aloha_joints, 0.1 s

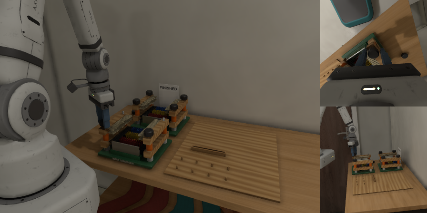R joints -30 21 138 0 20 -140, 360 173 129, 0 1 -100, 18 98 1, 40. Torso joints 535. Camera -41 -498 491, 66 65 -38, 69 -72 -2
[-0.520, 0.367, 2.414, 0.007, 0.354, -2.444, 0.36, 0.535]

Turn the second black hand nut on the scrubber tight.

[-0.520, 0.366, 2.415, 0.012, 0.356, -2.815, 0.00, 0.535]
